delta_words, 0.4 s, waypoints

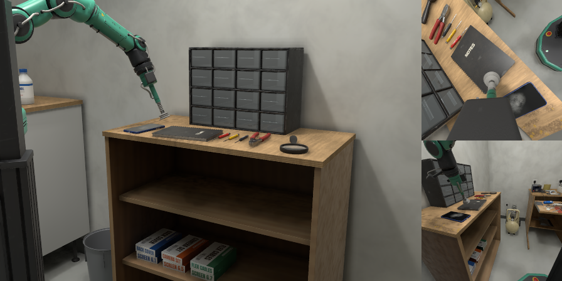R -163 256 1475, 39 91 -16, -87 31 -38, 40. Camera 1170, 0 22 97, 100 0 0

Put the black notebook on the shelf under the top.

R right 15 down 38 near 7 tipaway 5 ccw 2 tipleft 10 close 40
